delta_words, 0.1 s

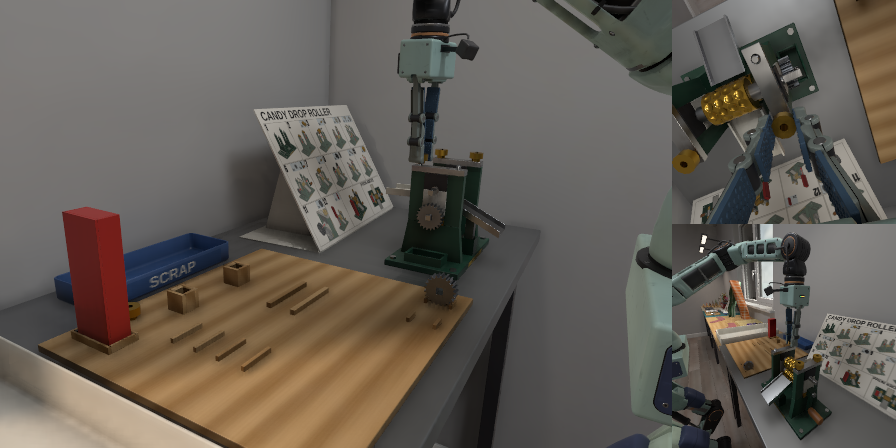R 156 105 854, 1 100 1, -61 1 -79, 23. Base. Camera 312, 1 28 96, 100 -3 0

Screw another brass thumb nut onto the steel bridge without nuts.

R left 2 up 1 away 1 tipaway 0 open 15 B500500500
